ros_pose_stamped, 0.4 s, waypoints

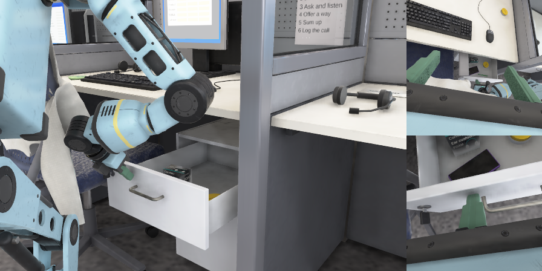R 244 -292 123, 46 -47 -75, -70 -71 2, 0. L 415 -40 729, 32 -70 -63, -77 -58 26, 110. Camera -755 -415 530, 96 -9 -28, -10 -100 -1
right_pose: {position: {x: 0.2438, y: -0.2923, z: 0.1235}, orientation: {x: 0.867, y: -0.353, z: 0.321, w: 0.141}}
right_gripper: {position: 0.0000}
left_pose: {position: {x: 0.4151, y: -0.0400, z: 0.7290}, orientation: {x: 0.832, y: -0.353, z: 0.317, w: 0.288}}
left_gripper: {position: 0.1100}

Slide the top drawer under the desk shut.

right_pose: {position: {x: 0.3086, y: -0.3579, z: 0.1221}, orientation: {x: 0.824, y: -0.337, z: 0.416, w: 0.184}}
left_pose: {position: {x: 0.4156, y: -0.0405, z: 0.7288}, orientation: {x: 0.832, y: -0.353, z: 0.317, w: 0.288}}
